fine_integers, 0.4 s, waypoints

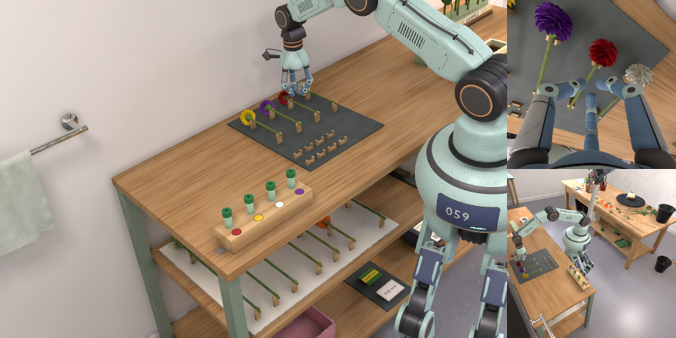R -244 -616 78, 0 0 -100, -94 33 0, 18, tips 0 -18 147, 15 9 147, -15 8 146. Base. Camera 1223 197 1001, -67 -46 -59, -51 86 -10
-24450,-61644,7850,-18110,25635,-26,1848,0,-1751,14655,1466,870,14671,-1504,828,14649,0,0,0

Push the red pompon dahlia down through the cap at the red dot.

-24347,-61733,4364,-18115,25643,-27,1903,0,-1778,14656,1490,894,14684,-1540,837,14663,3,11,-1
